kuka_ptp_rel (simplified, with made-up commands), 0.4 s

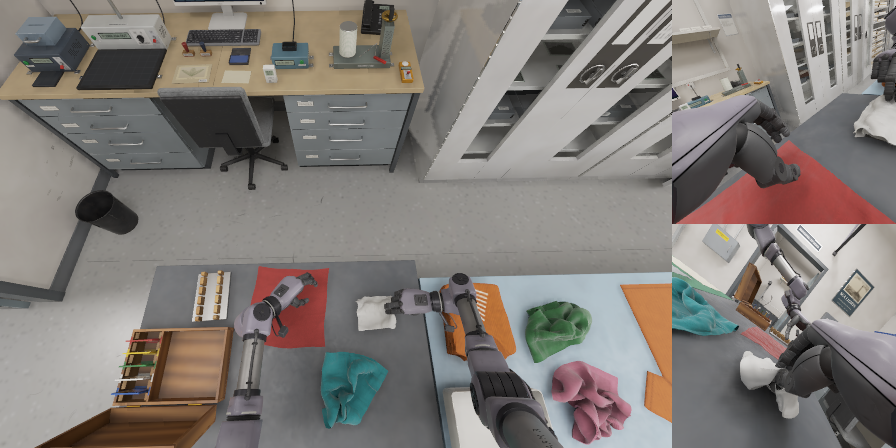R joints 6 16 53 88 -90 -121, 310 -188 859, 1 59 -81, 1 81 59, 0, tips 15 42 123, 21 55 125, 5 53 125, -12 43 56, -28 40 51. L joints -13 -4 92 54 -48 -51, 374 82 890, 8 -47 -88, -86 42 -30, 43, tips 15 -18 124, 23 -76 125, 5 -76 125, -11 -40 66, -27 -37 59. Torso joints 687. Base. Camera 220 -2 1777, 41 -1 -91, -3 -100 0

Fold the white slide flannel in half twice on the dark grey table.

R: PTP_REL {A1 0.41, A2 0.48, A3 -0.96, A4 -4.33, A5 2.43, A6 -0.33}
L: GRIP(43.1)
